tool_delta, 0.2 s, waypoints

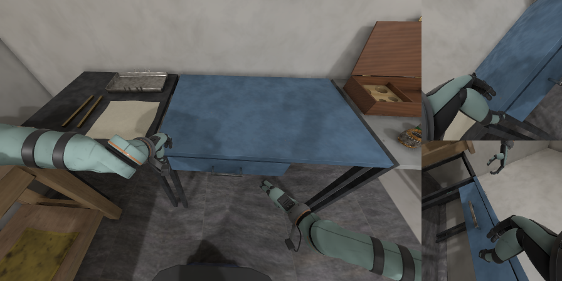R 195 554 226, -10 79 61, -61 -53 59, 26, tips 12 20 105, 17 58 106, 4 59 105. L -148 424 303, 2 99 17, -16 17 -97, 35, tips 13 -16 104, 18 -63 105, 3 -64 105. Base. Head 2 38. Camera 1287, -1 77 64, 100 1 0

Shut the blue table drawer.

done
